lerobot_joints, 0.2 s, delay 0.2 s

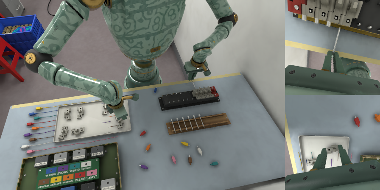R joints 37 61 -58 115 -144 92 113, 361 -283 84, 0 12 -99, 100 -3 0, 34. L joints 32 41 -65 121 78 -114 -90, 301 167 48, 0 0 -100, -27 -96 0, 8. Torso joints 384. Base. Camera 699 -335 769, -48 23 -84, 43 90 0
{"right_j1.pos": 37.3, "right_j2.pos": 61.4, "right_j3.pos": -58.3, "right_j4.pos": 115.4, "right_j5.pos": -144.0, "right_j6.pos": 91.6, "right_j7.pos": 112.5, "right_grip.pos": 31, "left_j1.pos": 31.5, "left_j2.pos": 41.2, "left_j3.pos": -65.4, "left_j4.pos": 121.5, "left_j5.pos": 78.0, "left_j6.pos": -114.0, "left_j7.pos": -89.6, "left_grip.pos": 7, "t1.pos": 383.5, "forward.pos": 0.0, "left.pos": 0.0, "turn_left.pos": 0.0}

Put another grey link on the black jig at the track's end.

{"right_j1.pos": 32.0, "right_j2.pos": 62.7, "right_j3.pos": -56.1, "right_j4.pos": 111.7, "right_j5.pos": -142.8, "right_j6.pos": 85.2, "right_j7.pos": 116.7, "right_grip.pos": 31, "left_j1.pos": 31.5, "left_j2.pos": 41.2, "left_j3.pos": -65.4, "left_j4.pos": 121.5, "left_j5.pos": 78.1, "left_j6.pos": -114.1, "left_j7.pos": -89.5, "left_grip.pos": 0, "t1.pos": 383.5, "forward.pos": 0.1, "left.pos": 0.0, "turn_left.pos": 0.0}
